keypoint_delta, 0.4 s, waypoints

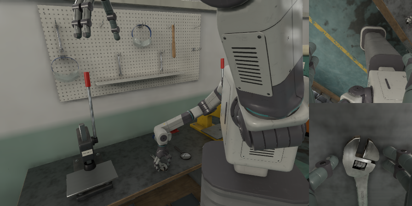R 22 764 945, 0 100 0, -87 0 -50, 68, tips 0 -43 146, 12 42 146, -12 42 146. L -131 -44 454, 0 100 0, 30 0 96, 126, tips 0 75 145, 12 -74 147, -12 -74 147. Camera 781, -2 31 95, 100 5 0

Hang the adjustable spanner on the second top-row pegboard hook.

R501501500491501496507501505t500505500i500495500m500495500 L500500500
